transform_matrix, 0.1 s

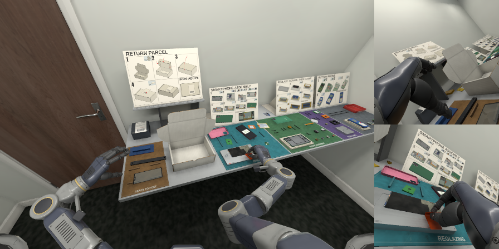R 592 -381 38, 57 17 -80, 82 -9 57, 0, tips 13 36 125, 18 44 122, 7 45 63, -10 43 56, -22 42 51. L 429 282 176, 64 -51 -57, -45 35 -82, 96, tips 15 12 123, 21 -106 124, 4 -106 125, -13 -107 122, -28 -104 102. Base. Head 0 40. Camera 118 0 663, 76 0 -65, 0 -100 0
right matrix: -0.021 0.820 0.573 0.592 0.981 -0.093 0.170 -0.381 0.193 0.565 -0.802 0.038; gripper: 0.000; thumb: 0.013 0.036 0.125; index: 0.018 0.044 0.122; middle: 0.007 0.045 0.063; ring: -0.010 0.043 0.056; little: -0.022 0.042 0.051
left matrix: -0.618 -0.450 0.645 0.429 -0.786 0.353 -0.507 0.282 0.001 -0.820 -0.572 0.176; gripper: 0.096; thumb: 0.015 0.012 0.123; index: 0.021 -0.106 0.124; middle: 0.004 -0.106 0.125; ring: -0.013 -0.107 0.122; little: -0.028 -0.104 0.102
base: 0.000 0.000 0.000
head: -0.001 0.699

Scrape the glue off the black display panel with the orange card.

right matrix: -0.022 0.820 0.572 0.576 0.981 -0.093 0.171 -0.387 0.193 0.565 -0.802 0.038; thumb: 0.019 0.057 0.117; index: 0.021 0.031 0.114; ring: -0.010 0.043 0.055; little: -0.021 0.042 0.051
left matrix: -0.618 -0.450 0.645 0.429 -0.786 0.353 -0.507 0.282 0.000 -0.820 -0.572 0.175
head: -0.002 0.699
